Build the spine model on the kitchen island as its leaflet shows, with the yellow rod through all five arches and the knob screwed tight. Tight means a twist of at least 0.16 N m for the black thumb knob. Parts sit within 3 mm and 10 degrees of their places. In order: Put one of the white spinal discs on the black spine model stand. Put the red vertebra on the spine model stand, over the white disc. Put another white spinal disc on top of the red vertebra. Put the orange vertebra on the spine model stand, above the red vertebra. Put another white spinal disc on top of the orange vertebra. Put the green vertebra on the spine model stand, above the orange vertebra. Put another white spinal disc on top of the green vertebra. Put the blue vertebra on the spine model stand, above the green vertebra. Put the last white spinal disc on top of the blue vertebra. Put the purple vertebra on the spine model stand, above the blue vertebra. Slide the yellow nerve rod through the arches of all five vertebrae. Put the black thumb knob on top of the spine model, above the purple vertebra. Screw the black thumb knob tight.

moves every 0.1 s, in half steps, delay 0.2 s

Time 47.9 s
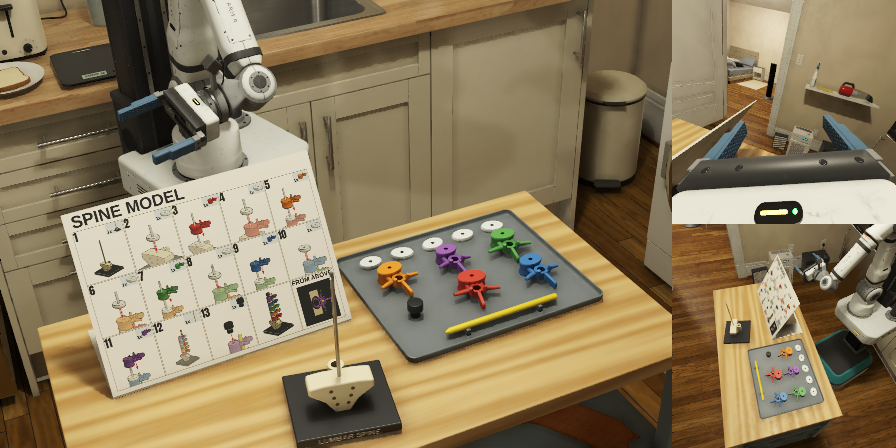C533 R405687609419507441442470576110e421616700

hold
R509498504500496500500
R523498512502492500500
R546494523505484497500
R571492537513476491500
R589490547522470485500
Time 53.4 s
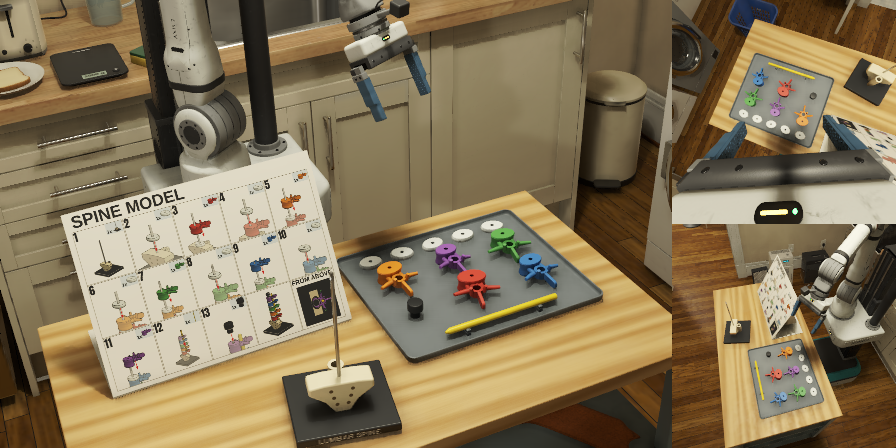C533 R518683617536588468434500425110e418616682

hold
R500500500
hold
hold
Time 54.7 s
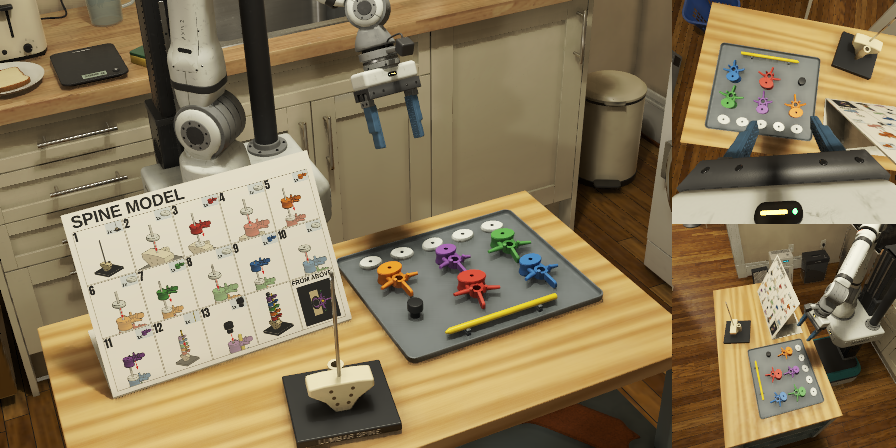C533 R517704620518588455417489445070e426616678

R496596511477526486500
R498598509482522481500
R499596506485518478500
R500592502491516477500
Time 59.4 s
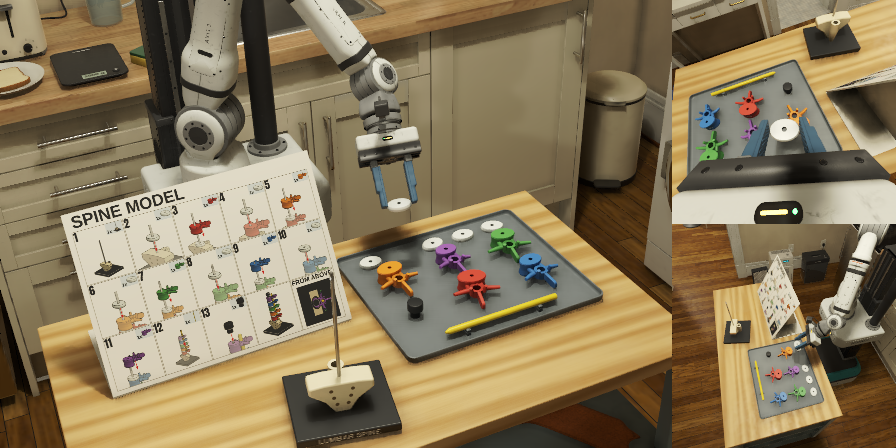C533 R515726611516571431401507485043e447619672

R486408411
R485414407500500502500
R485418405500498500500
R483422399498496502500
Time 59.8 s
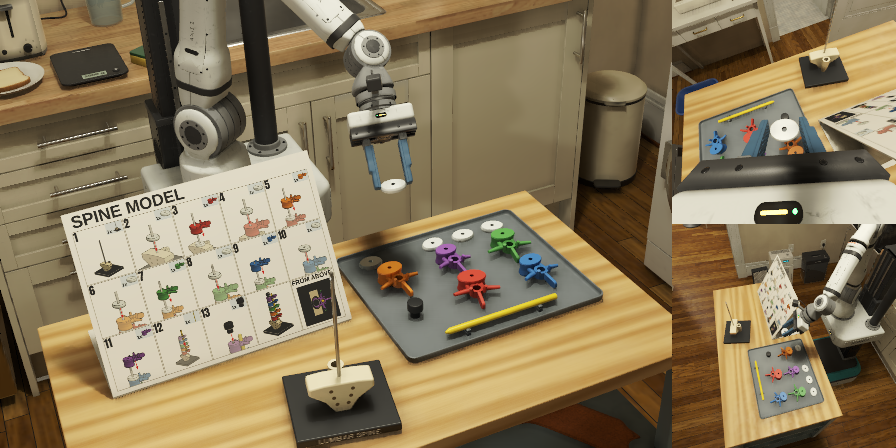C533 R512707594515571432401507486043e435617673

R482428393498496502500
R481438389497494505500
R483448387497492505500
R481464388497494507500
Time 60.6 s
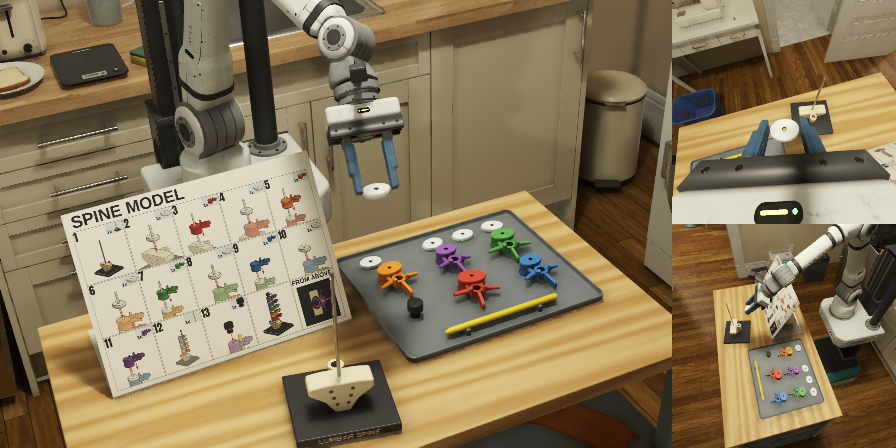C533 R504686551515572432402501480043e438618663

R496506482
hold
hold
R500500502
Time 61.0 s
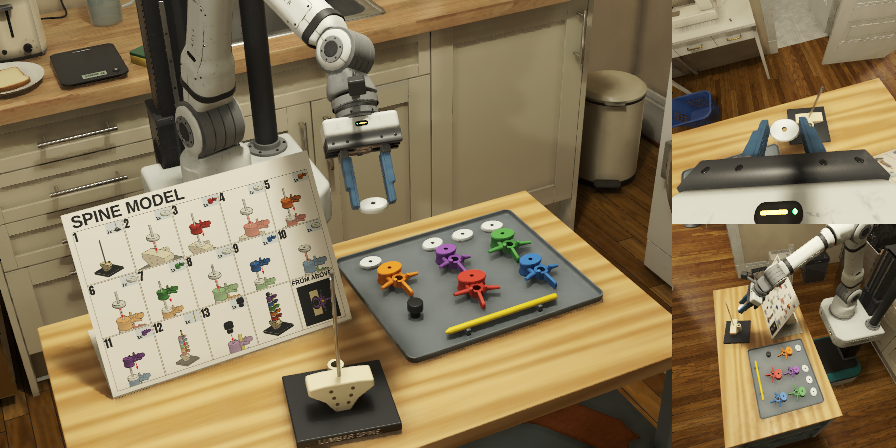C533 R503687545514572432402500480043e441620658

hold
hold
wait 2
R487504486
R474510471
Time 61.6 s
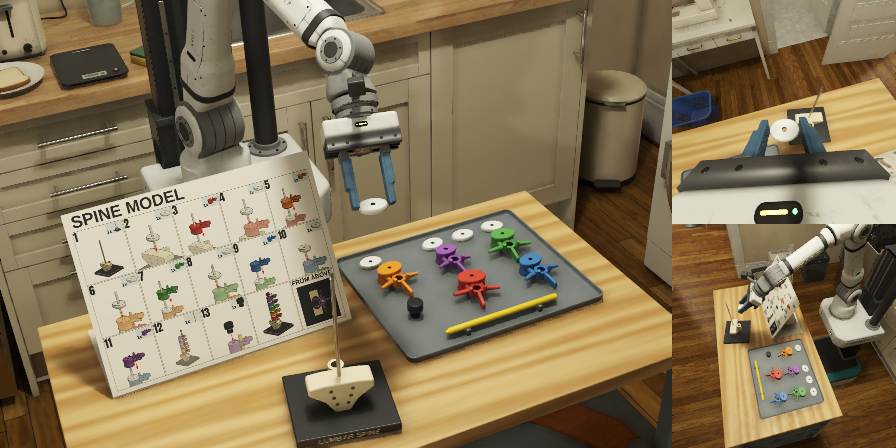C533 R503687545514572432402500480043e441620657

R460516453
R454518444
R449520439
R449520441
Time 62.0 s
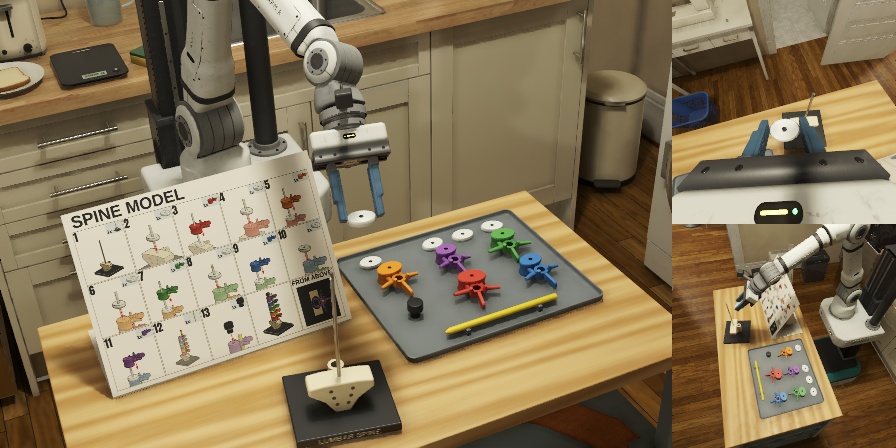C533 R497689539514572432402500480043e441620655

R457516452
R468512464
R481508475
R487504486
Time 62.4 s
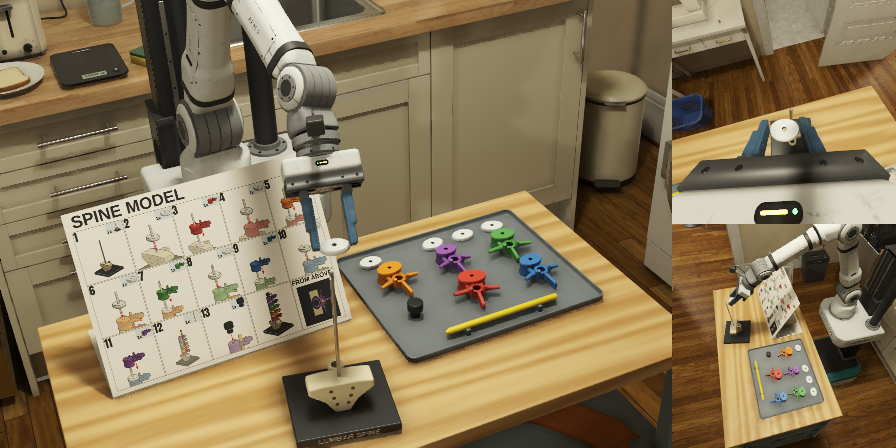C533 R488693528514572432402500480043e441622648

R495502495
hold
hold
hold
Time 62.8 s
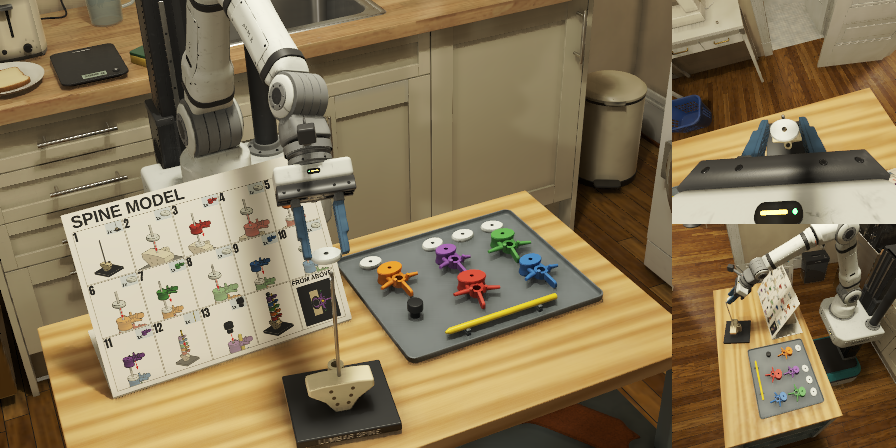C533 R485694525514572432402500480043e441623646

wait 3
R505500483
R508500468
R509506465
R507508476
R504510489
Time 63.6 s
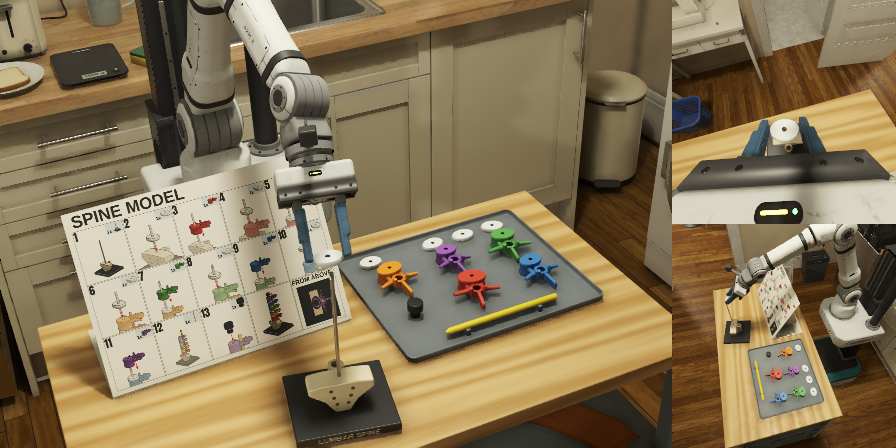C533 R486694522513572432402500481043e442624643

R501512496
R498510500
hold
hold
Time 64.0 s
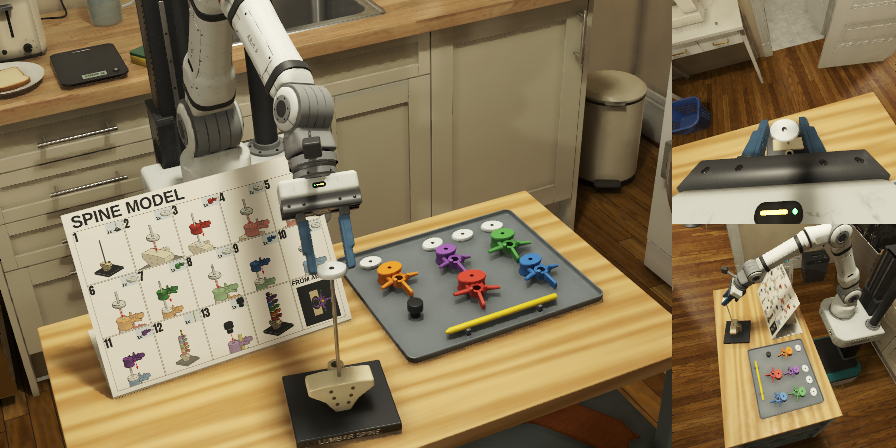C533 R487697519513572432402500481043e443626640

hold
hold
R500512500
R500526500
R500542500
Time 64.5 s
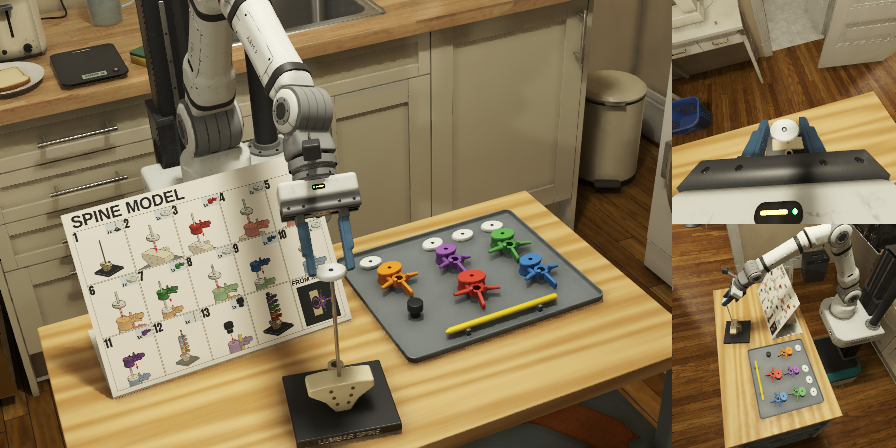C533 R487697519513572432402500481043e443626640

R500552500
R500570500
R500584500
R498594500
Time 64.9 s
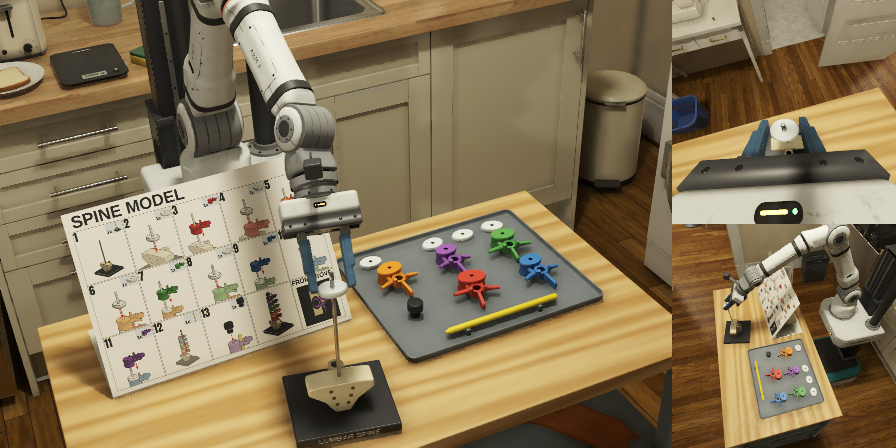C533 R487706519514572432402500480043e444627638

R498594500
R500588500
R500578500500502500500
R498568500
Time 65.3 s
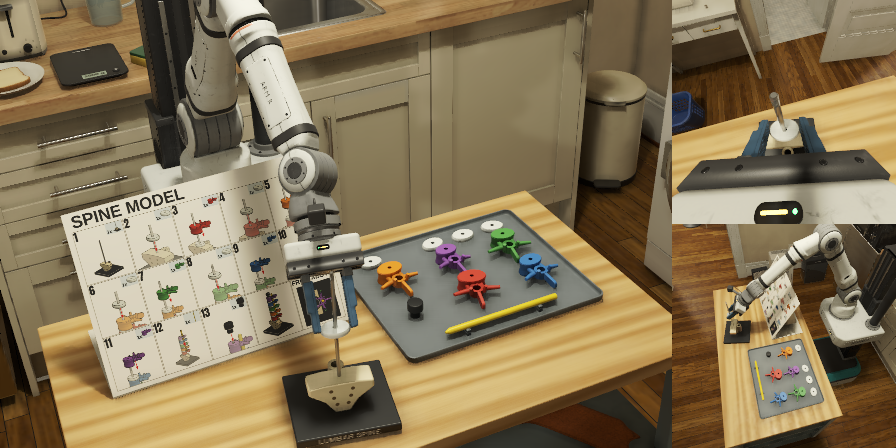C533 R487725519514572432402500480043e447631631

R498560500
R500548500
R500538500
R500526500
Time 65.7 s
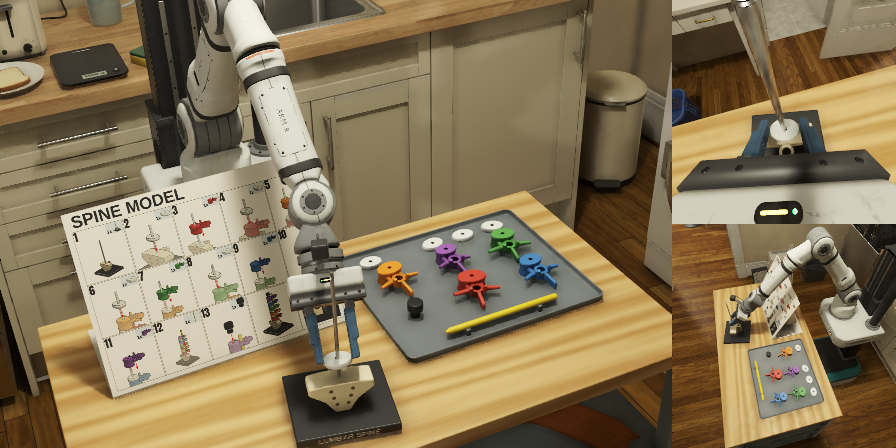C533 R487738519513572432402500481043e450635625

R500516500
R500506500
hold
hold
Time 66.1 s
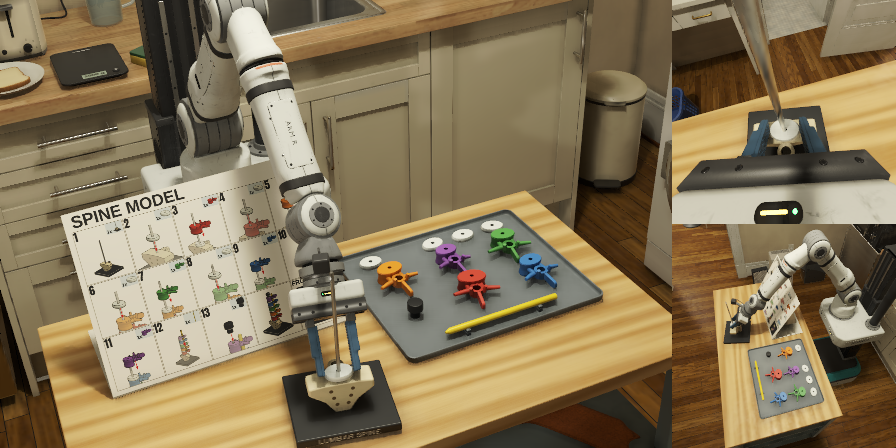C533 R487743519513572432402500481043e452638622

R500500500500500500514
R500500500500500500511
hold
hold
hold
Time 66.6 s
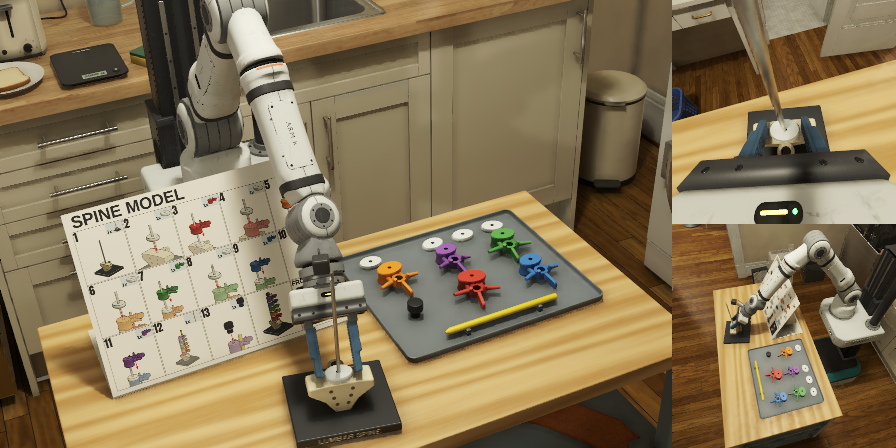C533 R487744519513572432402500481052e452638622

hold
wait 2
R497486513
R493472528
R489452545
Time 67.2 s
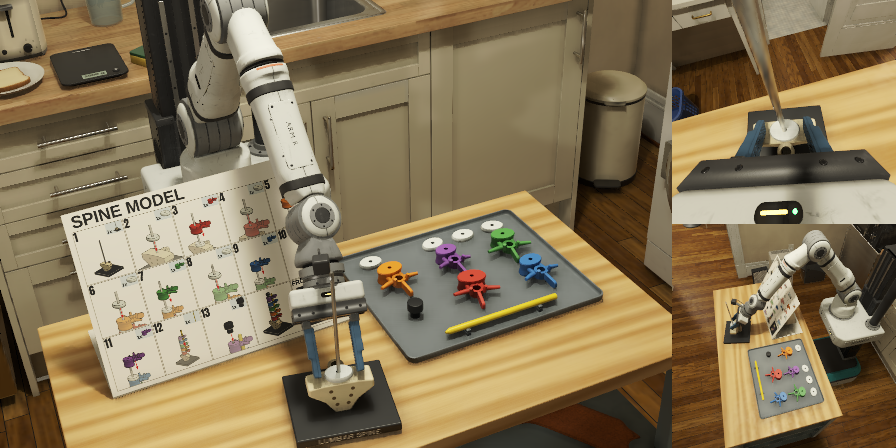C533 R487744519513572432402500481054e452638622

R490444559500496500516
R500438569498486500500
R513442575498474500500
R530458567498462502500
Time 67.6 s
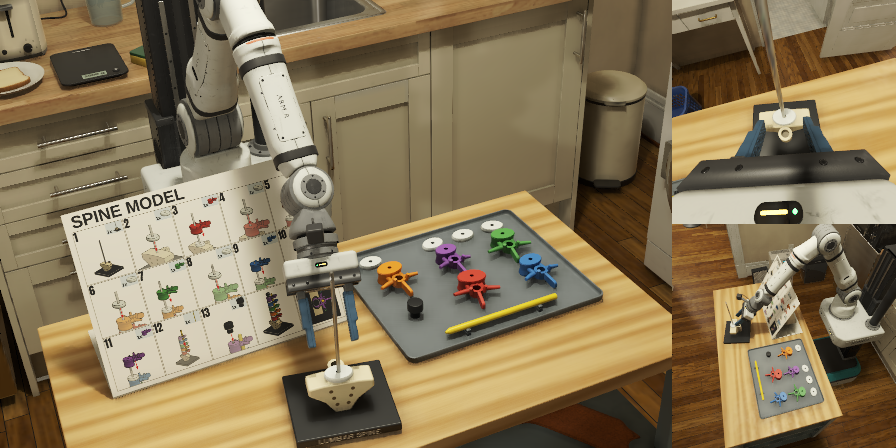C533 R486734529515572432402500479055e448631630

R541476559501450504500
R547490552499444504500
R549494549496444503500
R552494546496444501500
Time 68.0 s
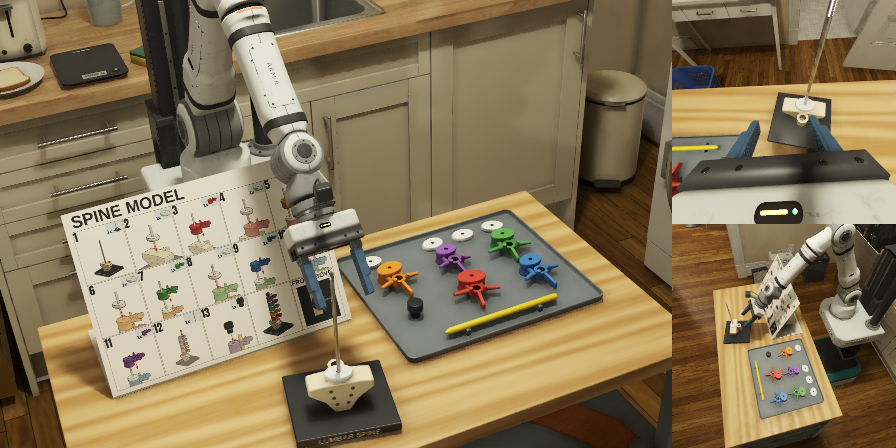C533 R492726542532572438412498452070e443625642

R554496546496442501500
R552500546498442500500
R552502546498442500500
R552504544498442500500
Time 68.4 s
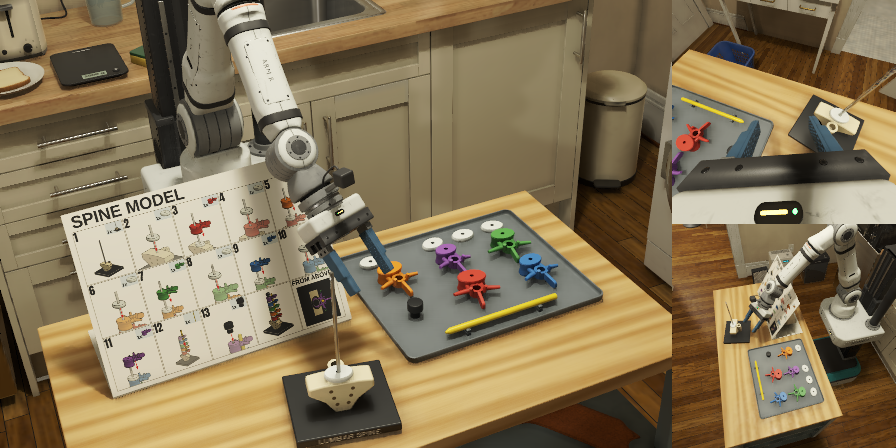C533 R503725551552571452437495422070e442624644

R552504544498442500500
R550506545498444500500
R550508545498444500500
R548508543498444500500
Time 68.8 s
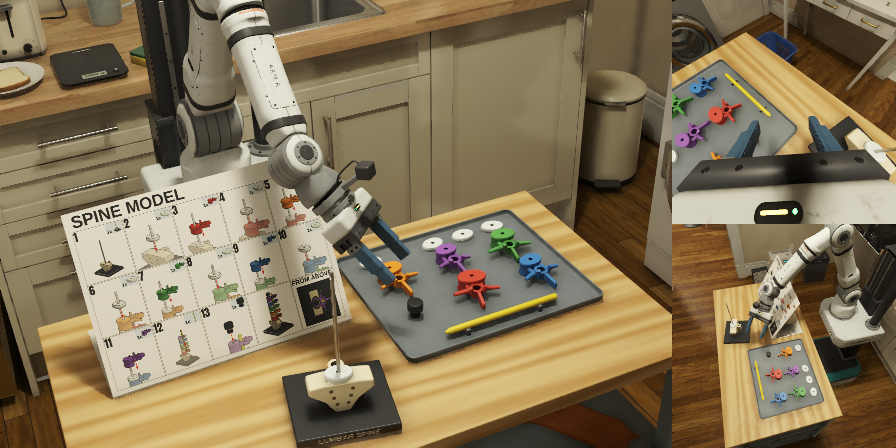C533 R513726560566571475472493404070e443625641

R545510542498442500500
R543510542498442500500
R543512542498444500500
R543512540500444500500
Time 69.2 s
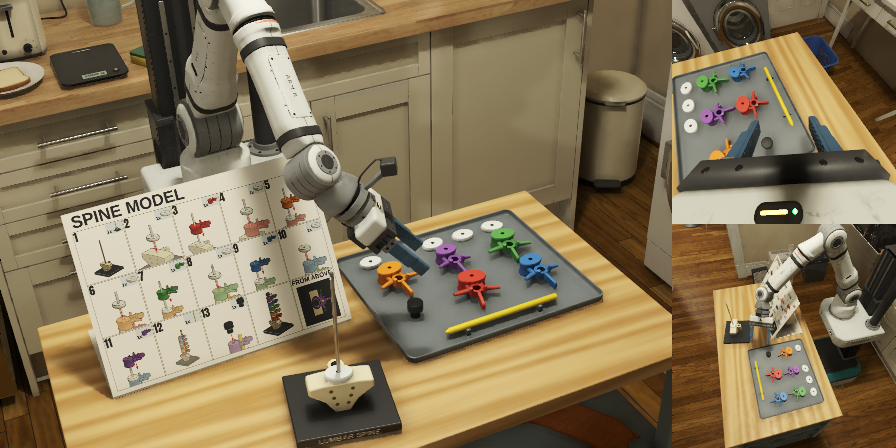C533 R522728569570571502512491401070e447629635

R541514539500444500500
R539516539500444500500
R537516539498444500500
R535516540498442502500
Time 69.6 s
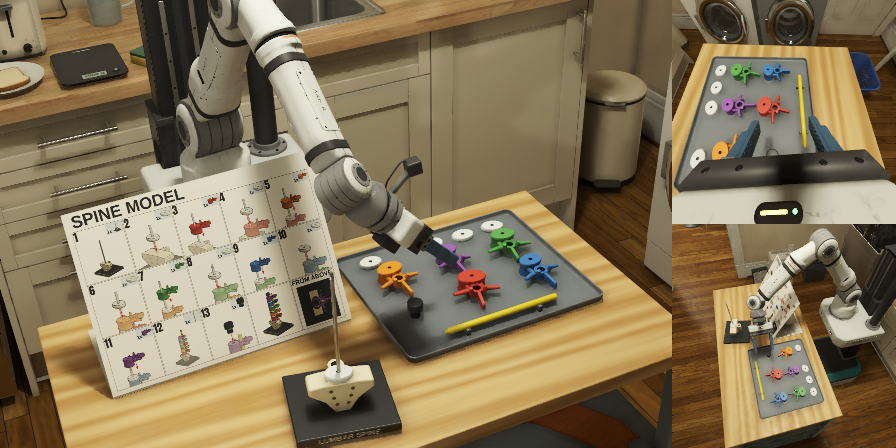C533 R531730577564572528549490413070e454635628

R532520536500442502500
R532522536500444502500
R530524535500444502500
R528526535501444504500
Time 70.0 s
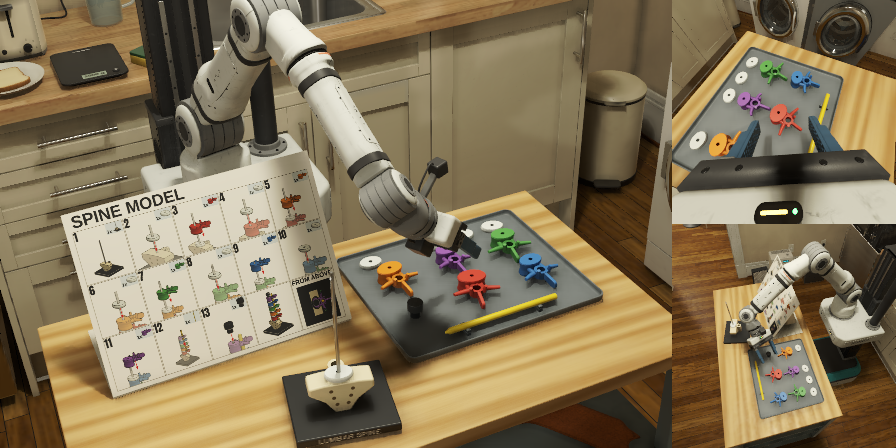C533 R538734585547573550579491439070e464643622

R525532534501446506500
R525538532504448507500
R521540530504454507500
R515540525506466507500
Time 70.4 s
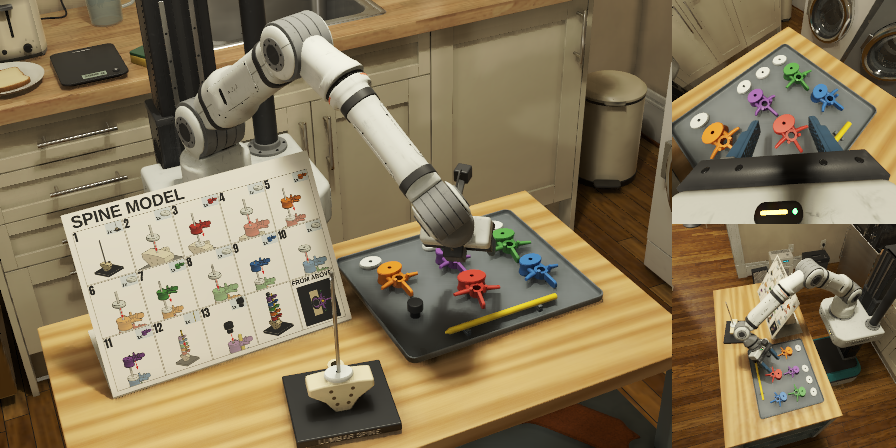C533 R543740591522574564596494474070e476654619

R510532518503480505500
R504524509503492504500
R501514506
R498508502
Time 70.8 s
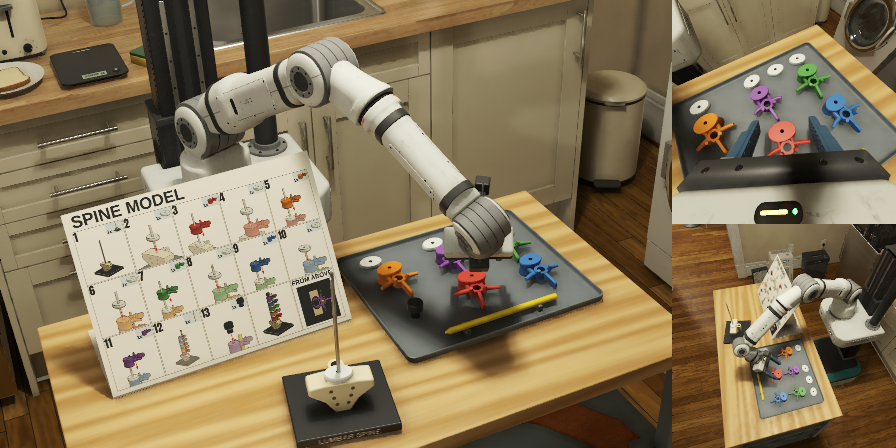C533 R546747596504572569600499495070e486665617

R498502502500500500500
R500500500
hold
hold
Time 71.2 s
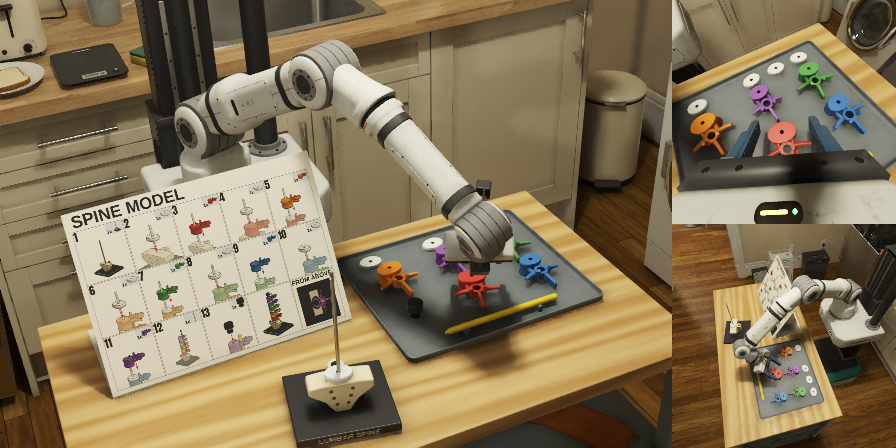C533 R546749596504572569600500495070e486667617

hold
R495512505500500500492
R491524508
R489534508
R493536506
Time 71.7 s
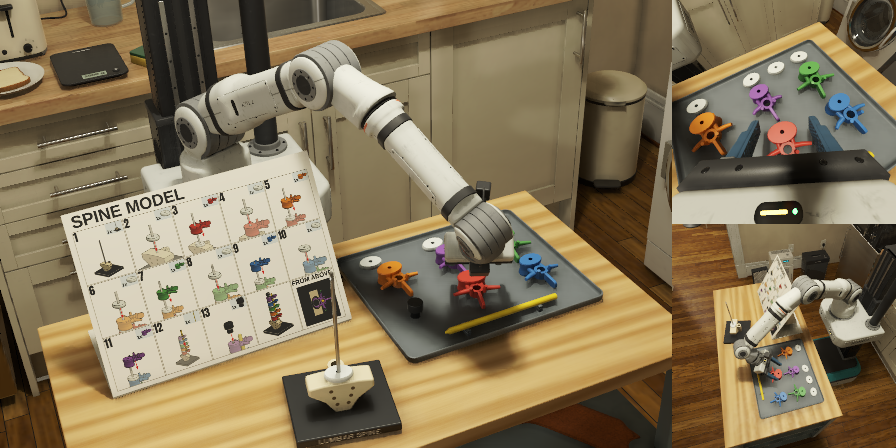C533 R546751597503572569600500495068e486667617

R495536505
R498532502
R500522502
R500514500
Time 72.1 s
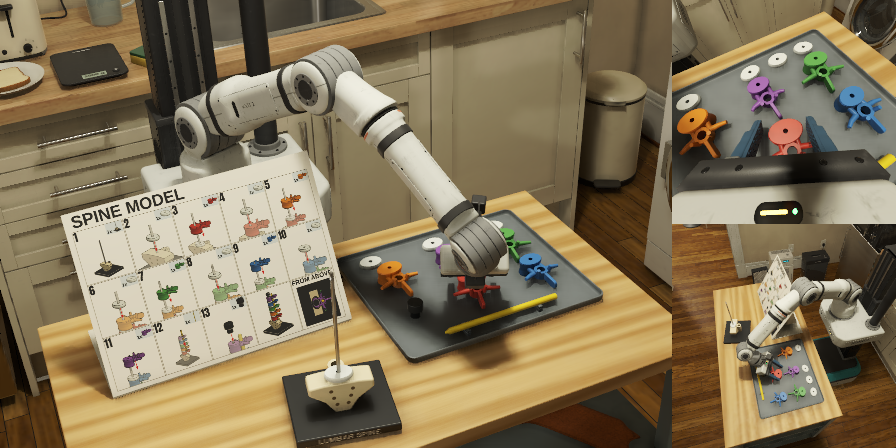C533 R545758598503572569600500495062e487669616

R500506500
hold
R500500500
R500500500500500500460
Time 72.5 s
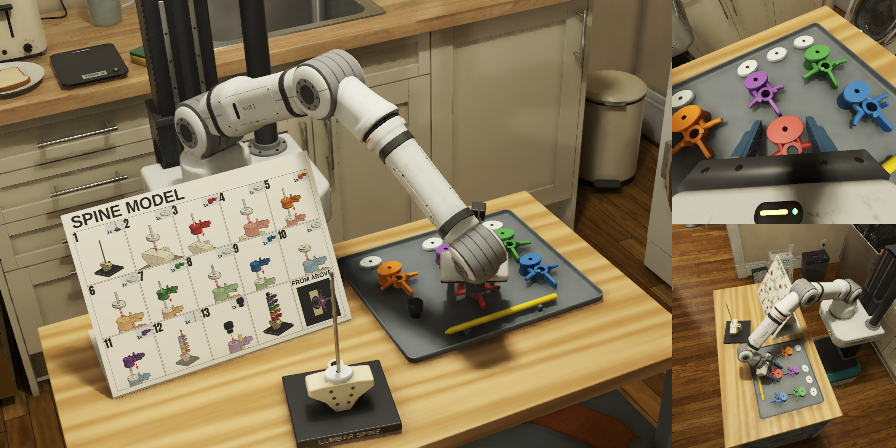C533 R545760598503572569600500495062e488670615

R500500500500500500460
R500500500500500500460
R498498500500500500460
R498498500500500500490
R500498500500500500490
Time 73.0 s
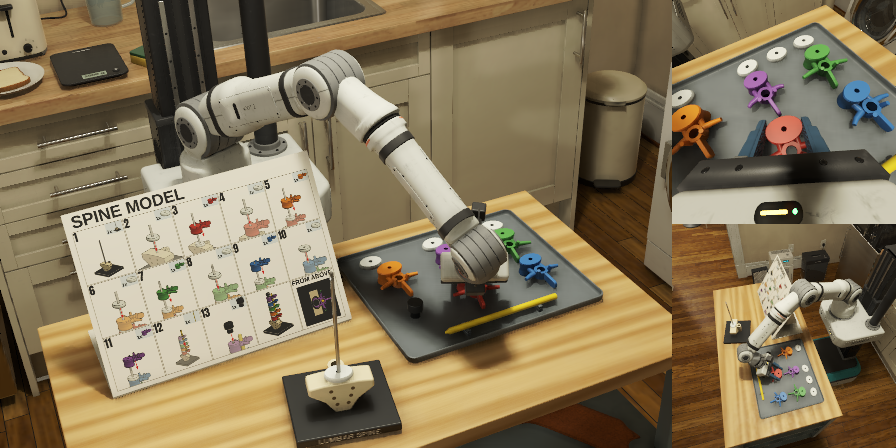C533 R545761598503572569600500495048e488670615

R500500500500500500490
hold
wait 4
R500480502
R500460500
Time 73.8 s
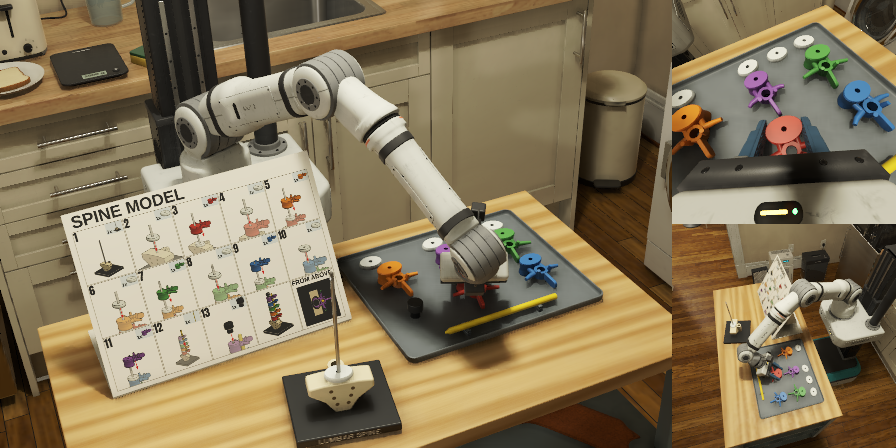C533 R544761598503572569600500495048e488670615

R500438500500502498500
R497426496499506494500
R494416491498518488500
R489416488496532482500
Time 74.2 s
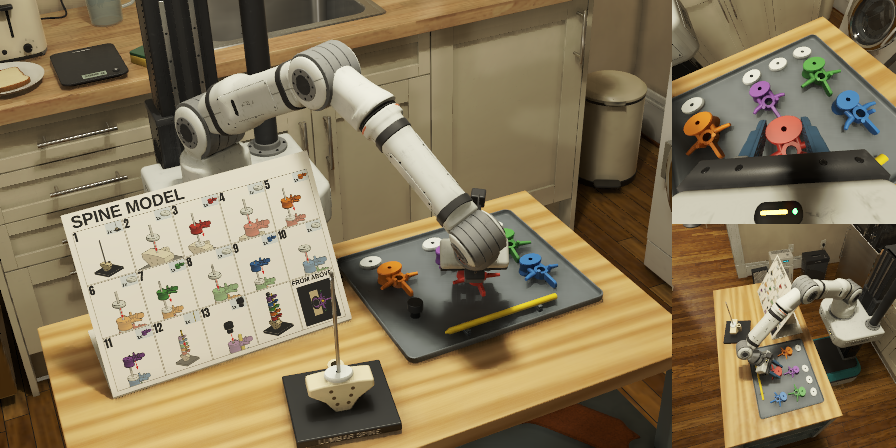C533 R545752598505572569600499494048e486667617

R486428482498544480500
R485442478500550480500
R485450477500552482500
R485454475498554482500
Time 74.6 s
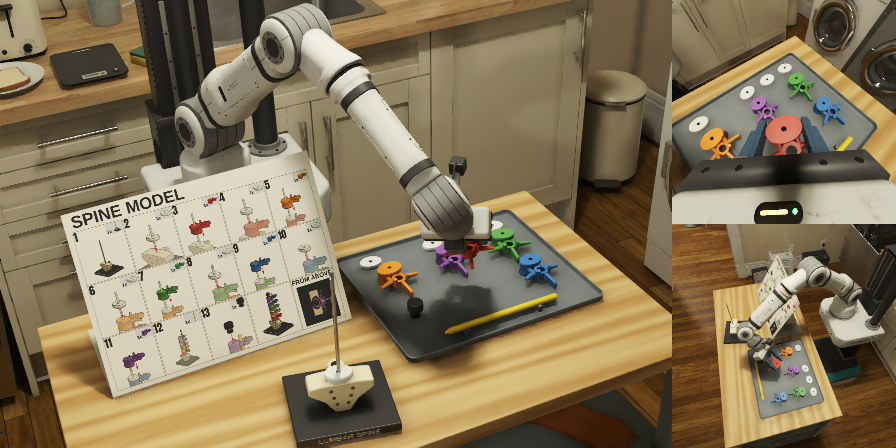C533 R542737595529571564595487471048e476652621

R480454473497556484500
R477456470497556486500
R475458468498556488500
R475458466496556489500
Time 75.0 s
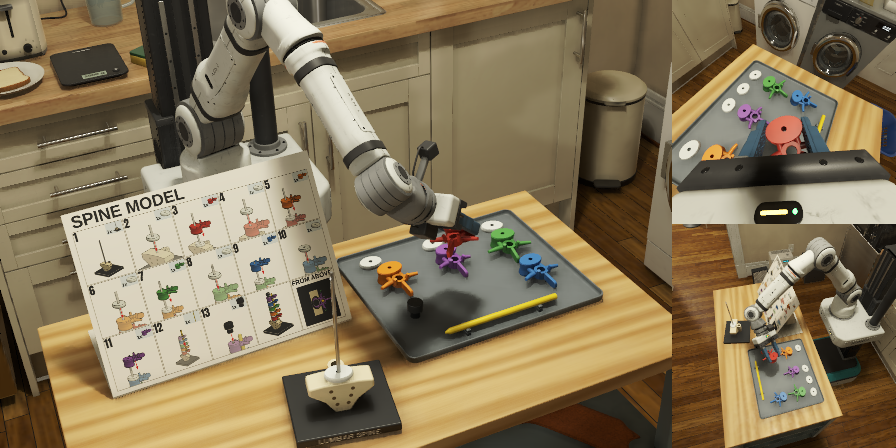C533 R539727590559567546575476438048e462639627

R472458465496556491500
R468458464496556491500
R465460460496558493500
R463462459494558493500
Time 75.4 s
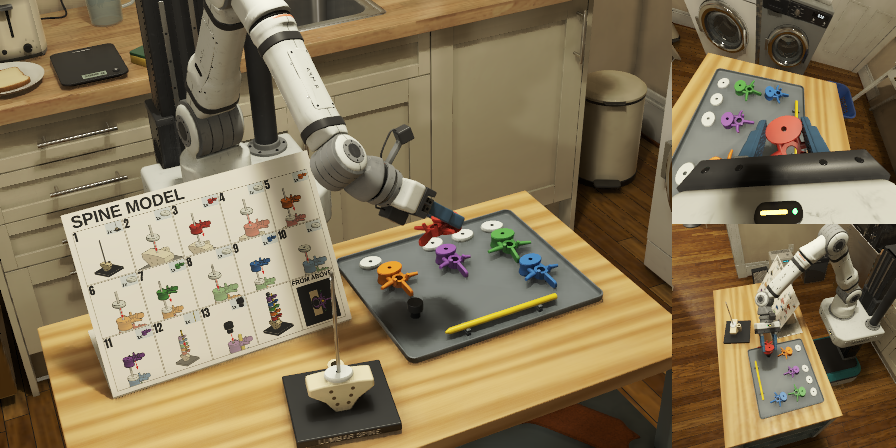C533 R534719583577562517544469415048e451629637

R461462459497558495500
R459462457497556495500
R456460456499556496500
R454462454499558496500
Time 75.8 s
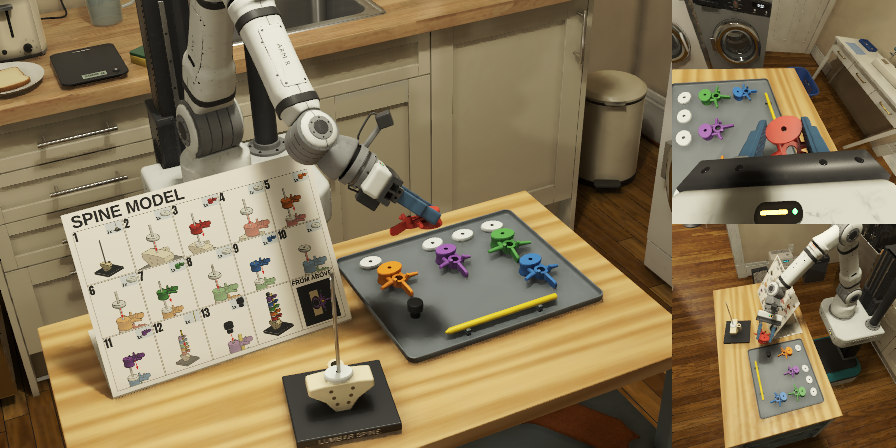C533 R526711575580558483505466406048e443622648

R452462455501558496500
R452464455503558495500
R450466453505556495500
R450468453507556494500
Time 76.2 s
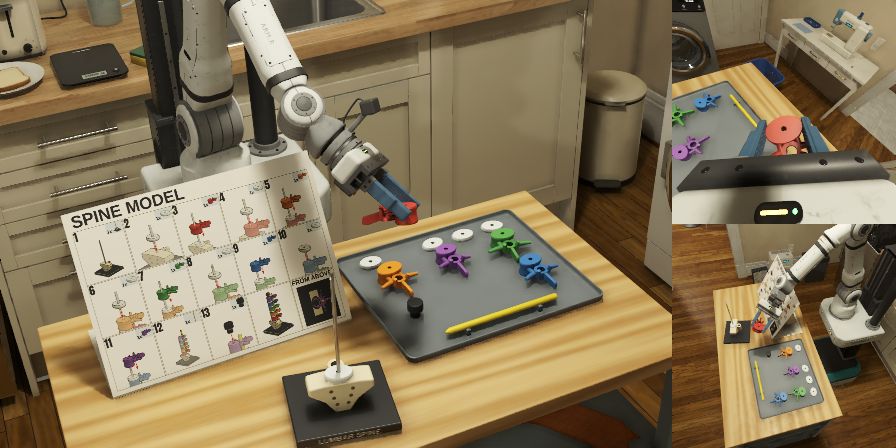C533 R517703566569555453467466412048e437619658

R449468451511556494500
R449468451513556493500
R449470451513556491500
R451474451513556491500
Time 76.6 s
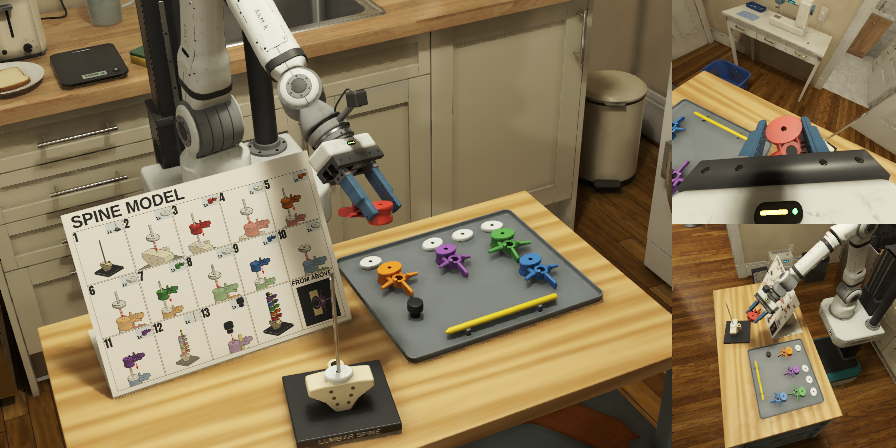C533 R506697556549556433434474429048e435618663

R453474448512556489500
R454478446514556489500
R457484448516554489500
R461490447518552488500
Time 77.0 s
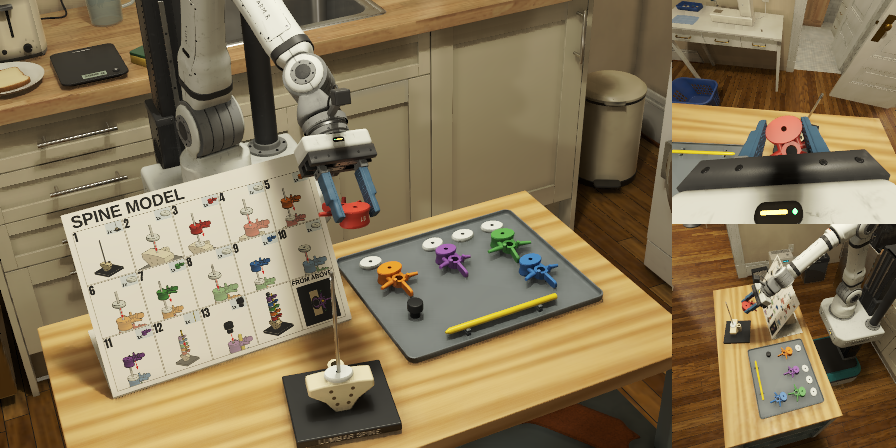C533 R496692546525560424410485458048e435618663

R464496444520548488500
R468502441518542488500
R475506448513530491500
R486508460507518496500
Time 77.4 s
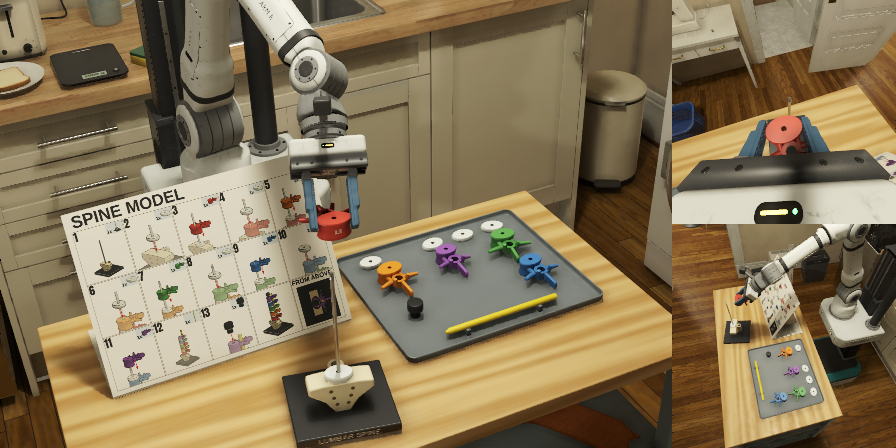C533 R488691535505569428400497491048e439620655

R493506475
R499504484500504500500
R500502492
hold
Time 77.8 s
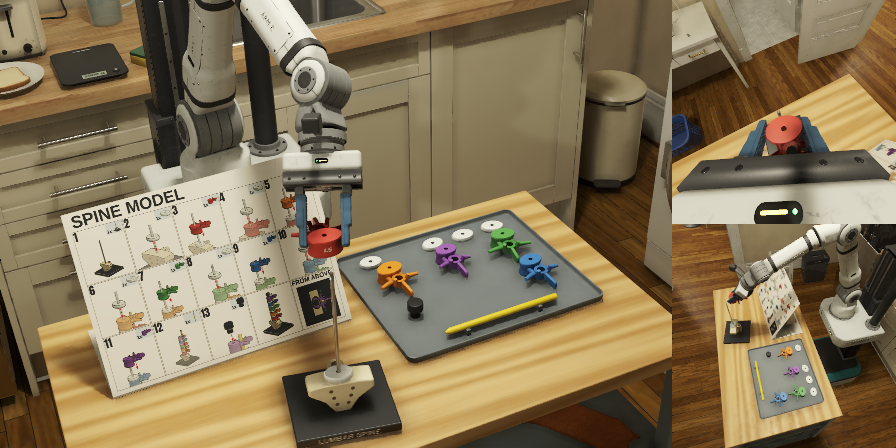C533 R485692528498572431400500502048e443623647

hold
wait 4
R502500487
R505502474
R508504460
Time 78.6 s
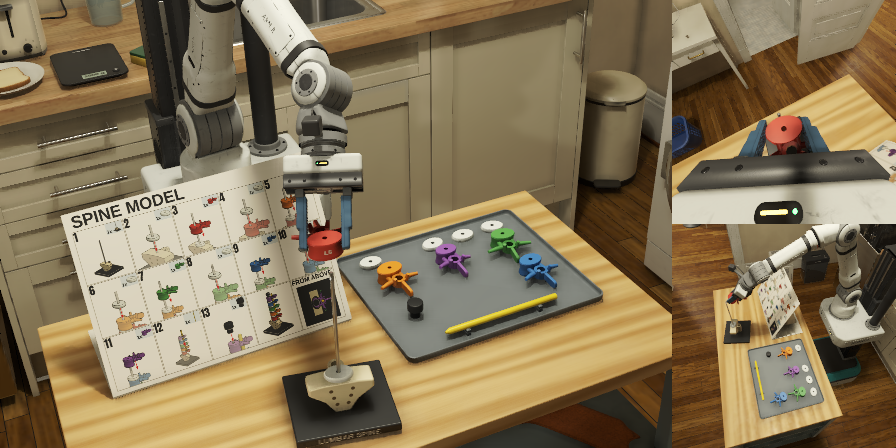C533 R485692527498572431400500503048e443623646

R510506457500502500500
R508508470
R503510485
R499510496
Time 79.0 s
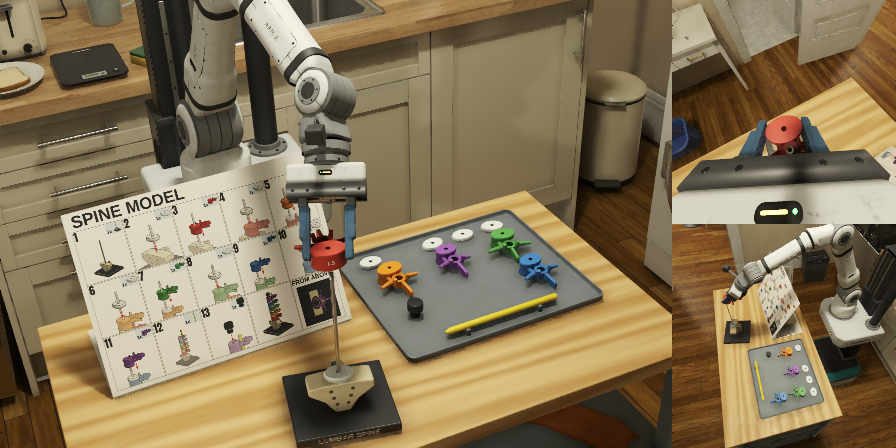C533 R486693520497572431400500504048e446626641

R500510500
R500508500
hold
hold
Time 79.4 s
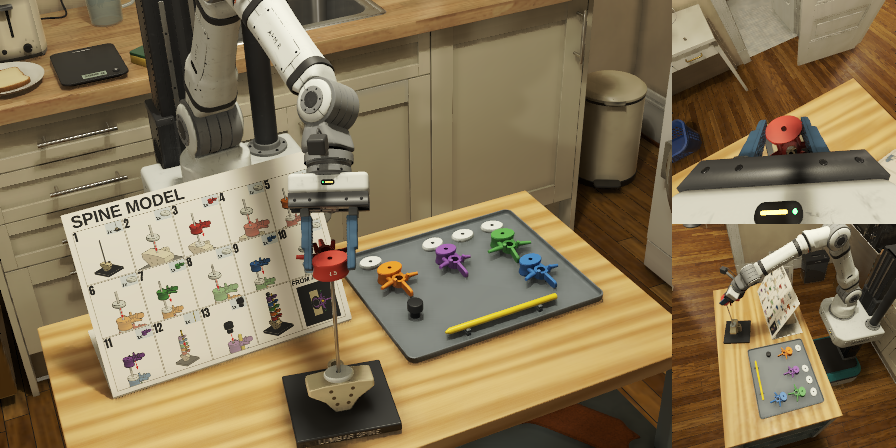C533 R486695518497572431400500504048e447627638

hold
hold
R500512502
R500526502
R500544500
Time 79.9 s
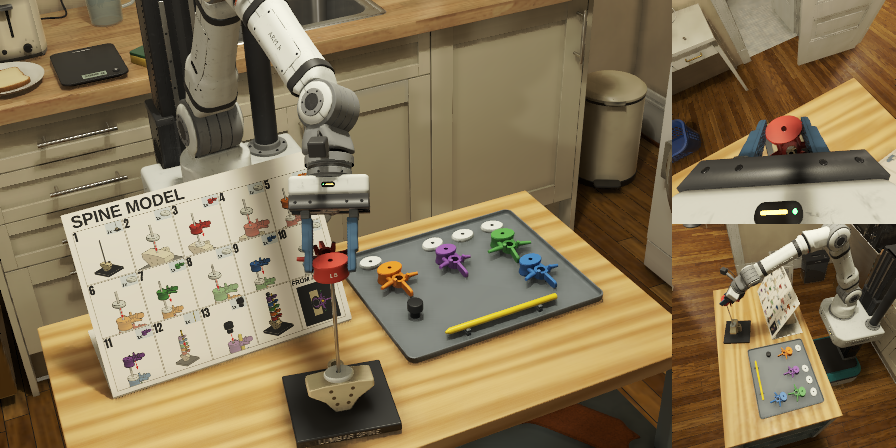C533 R487696518497572431400500504048e447627638

R500556500
R498576500
R500588500
R500596500
